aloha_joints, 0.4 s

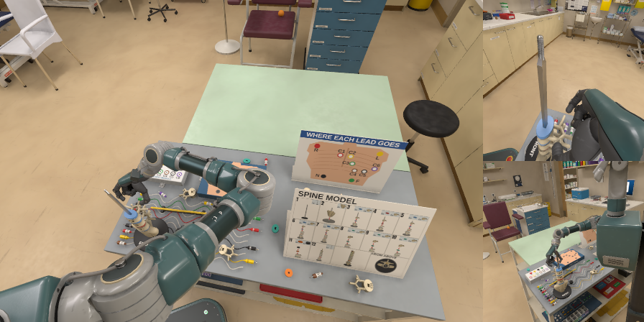R joints 50 54 -65 105 104 -56 -14, 428 -66 233, -42 28 -86, 53 85 1, 36, tips 15 12 112, 15 82 113, 6 44 74, -10 40 66, -22 39 60. Torso joints 846. Base. Camera -44 -329 969, 56 -15 -82, -33 -94 -5
[0.878, 0.948, -1.139, 1.838, 1.817, -0.986, -0.238, 0.37, 0.015, 0.012, 0.112, 0.015, 0.082, 0.113, 0.006, 0.044, 0.074, -0.010, 0.040, 0.066, -0.022, 0.039, 0.060, 0.846, 0.000, 0.000, 0.000]

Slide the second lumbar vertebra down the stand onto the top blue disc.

[0.924, 0.942, -1.106, 1.778, 1.869, -1.059, -0.266, 0.38, 0.015, 0.012, 0.112, 0.015, 0.082, 0.113, 0.006, 0.044, 0.074, -0.010, 0.040, 0.066, -0.021, 0.039, 0.059, 0.846, 0.000, 0.000, 0.000]
